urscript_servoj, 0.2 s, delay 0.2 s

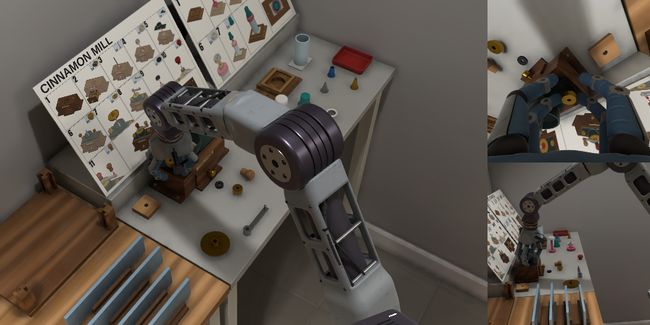R joints 13 27 93 -7 49 -60, 911 -168 93, 16 -13 -98, 63 78 0, 31, tips 18 -23 147, 18 23 147, -18 19 146, -18 -19 146. Torso joints 314. Camera 252 534 1194, 36 -55 -75, -83 -55 1
servoj([0.2353, 0.4779, 1.6194, -0.1216, 0.8569, -1.0547])
rq_move(193)
set_thumb([0.018, -0.023, 0.147])
set_index([0.018, 0.023, 0.147])
set_middle([-0.018, 0.019, 0.146])
set_ring([-0.018, -0.019, 0.146])
set_torso([0.314])

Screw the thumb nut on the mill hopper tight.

servoj([0.2503, 0.4707, 1.6312, -0.0827, 0.8386, -1.2314])
rq_move(192)
set_thumb([0.018, -0.024, 0.147])
set_middle([-0.018, 0.013, 0.146])
set_ring([-0.018, -0.015, 0.146])
